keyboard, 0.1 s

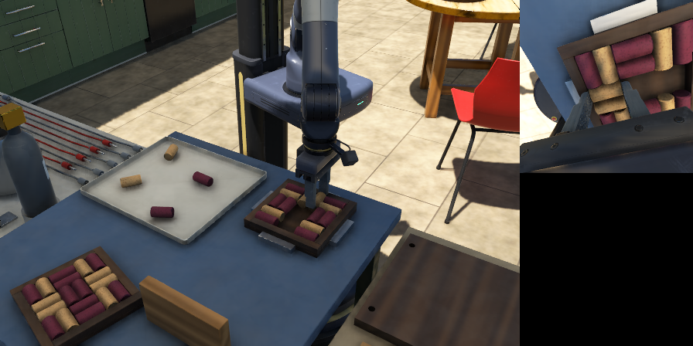R 104 653 875, 0 100 0, -57 0 -82, 47. Base. Camera 692, -2 56 83, 100 3 0

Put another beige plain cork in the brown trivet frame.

> x5
